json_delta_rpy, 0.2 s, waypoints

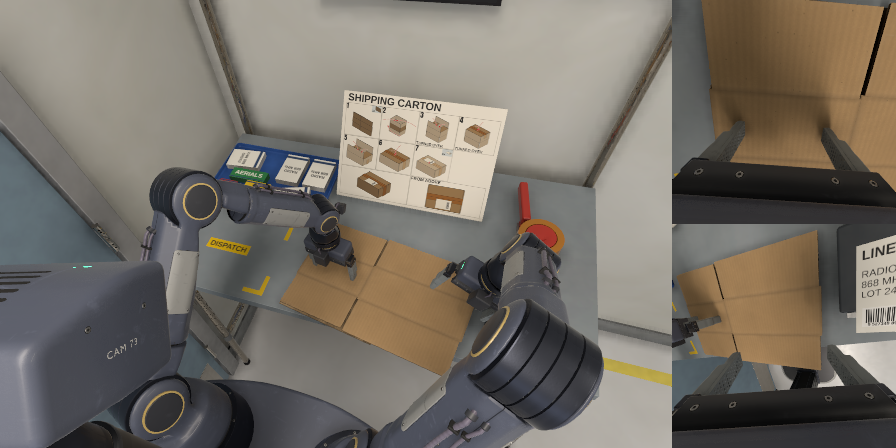R 430 -269 1021, 7 37 -93, -18 -91 -38, 110. L 510 46 882, 0 -4 -100, -18 -98 4, 99. Base. Camera -8 -233 1832, 55 27 -79, 31 -94 -10

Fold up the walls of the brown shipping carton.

{"right": {"position": {"x": 0.4, "y": 0.1, "z": -2.8}}, "left": {"position": {"x": -20.0, "y": 8.8, "z": -3.6}, "rotation": {"roll": 0.5, "pitch": 0.4, "yaw": -0.4}}, "base": {"forward": -0.1, "left": 0.2, "turn_left": 0.0}}
